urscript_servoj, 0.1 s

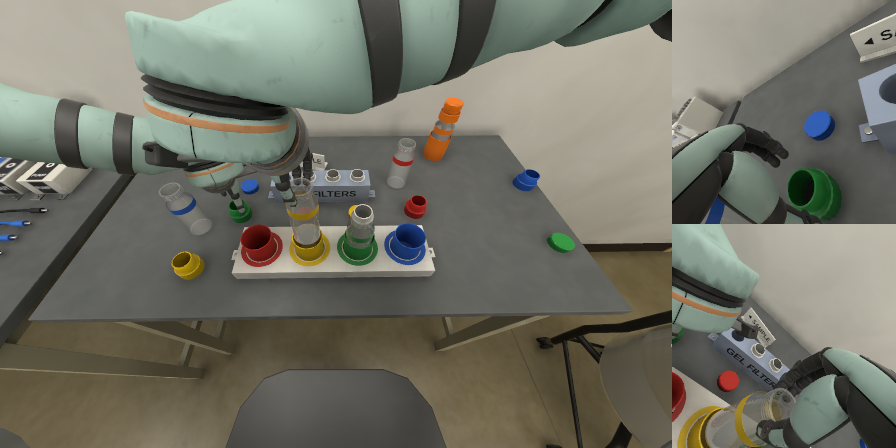R joints 135 32 -85 109 -127 109 -101, 411 59 202, 0 -2 -100, 98 -17 0, 30, tips 13 17 104, 18 58 105, 4 60 105. L joints 118 65 -114 118 -141 90 -85, 521 235 57, -1 0 -100, -77 -64 1, 63, tips 13 -1 105, 18 -77 105, 3 -77 105. Torso joints 192. Base. Head 0 43. Camera 173 1 441, 59 0 -81, 0 -100 0
servoj([2.3502, 0.5513, -1.4902, 1.9060, -2.2148, 1.9102, -1.7587]) # right
rq_move(161) # right
set_thumb([0.013, 0.017, 0.104]) # right
set_index([0.018, 0.058, 0.105]) # right
set_middle([0.004, 0.060, 0.105]) # right
servoj([2.0587, 1.1426, -1.9846, 2.0623, -2.4551, 1.5712, -1.4855]) # left
rq_move(55) # left
set_thumb([0.013, -0.001, 0.105]) # left
set_index([0.018, -0.077, 0.105]) # left
set_middle([0.003, -0.077, 0.105]) # left
set_torso([0.192])
set_base([0.000, 0.000, 0.0000])
set_head([0.0000, 0.7511])

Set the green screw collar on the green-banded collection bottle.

servoj([2.3097, 0.5247, -1.5017, 1.9197, -2.2600, 1.9145, -1.7291]) # right
rq_move(208) # right
set_thumb([0.013, 0.035, 0.099]) # right
set_index([0.017, 0.047, 0.102]) # right
set_middle([0.004, 0.053, 0.103]) # right
servoj([2.0187, 1.1222, -1.9921, 2.0580, -2.4897, 1.5560, -1.4443]) # left
set_thumb([0.013, -0.002, 0.104]) # left
set_base([0.000, 0.000, 0.0003])
